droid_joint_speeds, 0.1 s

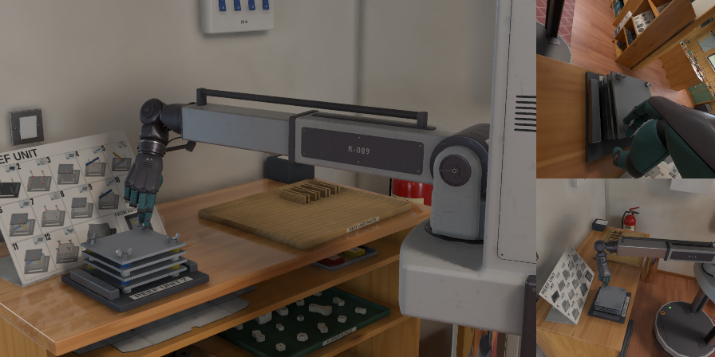R joints 8 92 268 29 -98 -125, 799 -20 120, 24 -7 -97, -41 90 -17, 36, tips 15 27 122, 21 88 123, 6 68 123, -9 31 78, -19 32 70. Torso joints 683. Base. Camera -170 1301 627, 43 -87 -25, -90 -44 -1

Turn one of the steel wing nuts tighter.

[-0.02, 0.06, 0.051, -0.03, -0.23, -0.27, 0.65, 0.000, 0.000, 0.000, 0.001, -0.017, 0.002, 0.000, 0.000, 0.000, 0.000, 0.000, 0.000, 0.000, 0.000, 0.000, 0.000, 0.000, 0.000, 0.00]
